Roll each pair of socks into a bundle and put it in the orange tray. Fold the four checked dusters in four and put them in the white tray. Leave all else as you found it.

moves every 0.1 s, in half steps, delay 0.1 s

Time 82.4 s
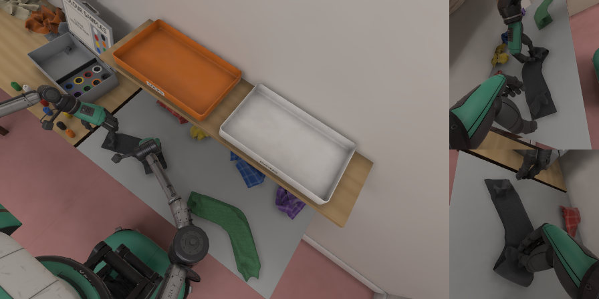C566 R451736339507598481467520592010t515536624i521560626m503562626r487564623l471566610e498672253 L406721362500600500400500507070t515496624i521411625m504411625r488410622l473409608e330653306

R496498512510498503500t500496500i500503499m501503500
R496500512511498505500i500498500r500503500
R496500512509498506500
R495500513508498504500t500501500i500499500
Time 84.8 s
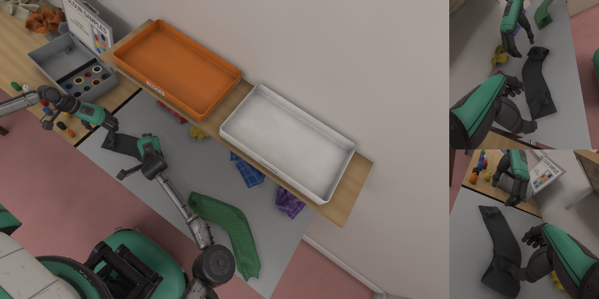C566 R452722339493598517460481590060t515509624i521584625m504585625r487585622l472586610e514675242 L406721362500600500400500507070t515496624i521411625m504411625r488410622l473409608e330653306

R505492482
hold
hold
hold
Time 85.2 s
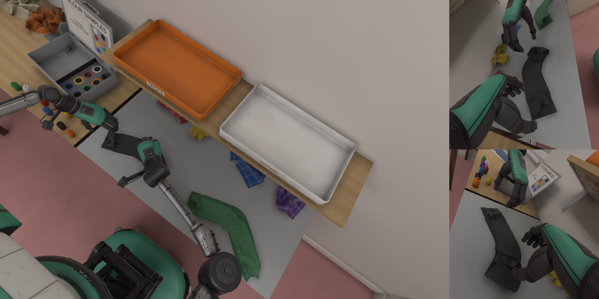C566 R453720336491598520460478589060t515509624i521584625m504585625r487585622l472586610e518676237 L406721362500600500400500507070t515496624i521411625m504411625r488410622l473409608e330653306

R517494483500498500500 L508496494501508502500t500496500i500504500m500503500r500503500l500503501
R535490463501496502500e540490462 L519494489501516502500t500491500i500509500m500508500r500508500l500508501
R551488444505492504500e556488441 L527490483501524504500t500488500i500512500m500512500r500512500l500512500
R561486433505490504500 L533488481502528506500t501494500i500503500m500501500r500506500l500505500
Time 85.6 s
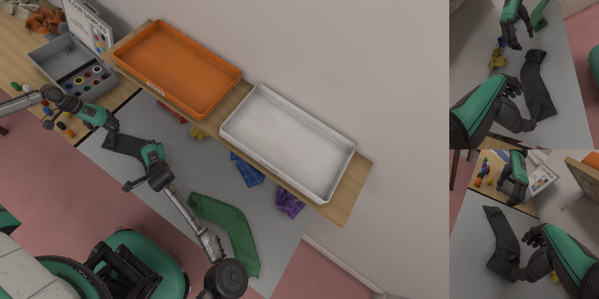C566 R457719331490597521458477588060t515509624i521584625m504585625r487585622l472586610e522675234 L408720361499600500401499515058t515490624i521417625m504416625r488416622l473415610e331654307

R564486428505492504500 L535488480502530506500t501480497i500509499m500504499r500505500l500503499
R563484429505492504500 L535490480502530506500t500498500i500503500m500504500
R563486429502490503500 L533490481501530504500t500492499i500506500m500505500l500502500
R561486430502490503500 L534490479502530503500t500507502i500499501
